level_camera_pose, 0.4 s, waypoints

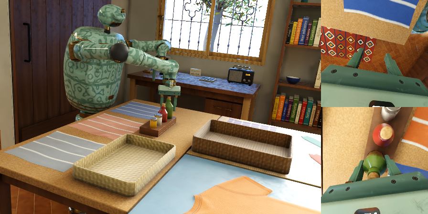R 75 421 1524, 2 98 -17, -99 0 -11, 55. L 18 350 1952, -1 100 0, -91 -1 41, 60. Base. Camera 505, 2 26 96, 100 -8 0
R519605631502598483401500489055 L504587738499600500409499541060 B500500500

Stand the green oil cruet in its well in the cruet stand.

R519608631502599483401500489047
